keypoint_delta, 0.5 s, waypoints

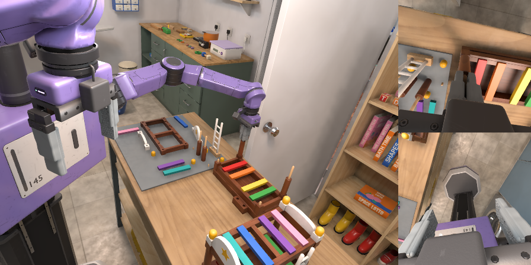R -150 249 324, 0 100 0, -43 0 -90, 94. L 259 619 959, 0 100 0, 52 0 -85, 7. Base. Camera 793, 5 54 84, 100 -10 0

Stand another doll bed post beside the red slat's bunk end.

R500500500 L500501500508499485491499514 B500500500
